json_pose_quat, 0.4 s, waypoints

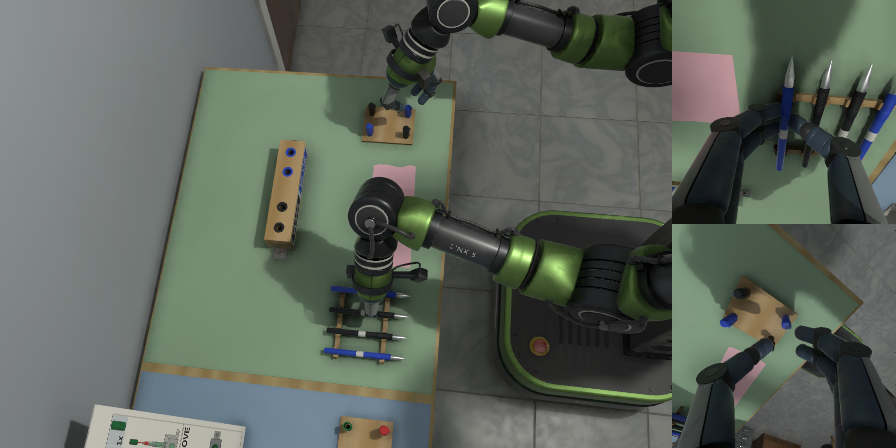R 516 -179 80, 0 0 -100, -76 -64 0, 24, tips 0 -21 145, 12 20 146, -12 20 146. L 546 174 23, 2 0 -100, 0 100 0, 4, tips 0 12 145, 12 -9 146, -12 -9 146. Base. Camera 481 443 1145, 12 -32 -94, -99 -12 -9
{"right": {"position": [0.516, -0.179, 0.080], "rotation": [0.002, -0.907, 0.422, -0.001], "gripper": 0.024, "thumb": [0.000, -0.021, 0.145], "index": [0.012, 0.020, 0.146], "middle": [-0.012, 0.020, 0.146]}, "left": {"position": [0.546, 0.174, 0.023], "rotation": [0.008, -0.002, 1.000, 0.001], "gripper": 0.004, "thumb": [0.000, 0.012, 0.145], "index": [0.012, -0.009, 0.146], "middle": [-0.012, -0.009, 0.146]}, "base": [0.000, 0.000, 0.000]}

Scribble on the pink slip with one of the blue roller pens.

{"right": {"position": [0.515, -0.182, 0.069]}, "left": {"position": [0.544, 0.150, 0.057], "rotation": [0.146, -0.002, 0.989, 0.001], "gripper": 0.000, "thumb": [0.000, -0.004, 0.138], "index": [0.012, 0.002, 0.141], "middle": [-0.012, 0.002, 0.141]}}
